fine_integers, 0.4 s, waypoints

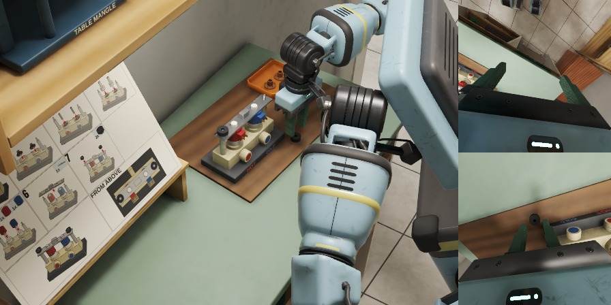R 473 -285 52, 0 0 -100, 46 89 0, 32. L 331 155 300, 0 0 -100, 0 100 0, 110. Base. Camera 320 846 1110, 19 -68 -71, -97 -26 -1
47257,-28506,5187,-7366,-30532,-9,3213,33100,15539,30047,0,-31415,5,11000,0,0,0

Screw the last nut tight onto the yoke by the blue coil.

47023,-28280,2316,-6282,-30748,10,3213,33096,15536,30056,-6,-31415,6,11000,-8,-16,0
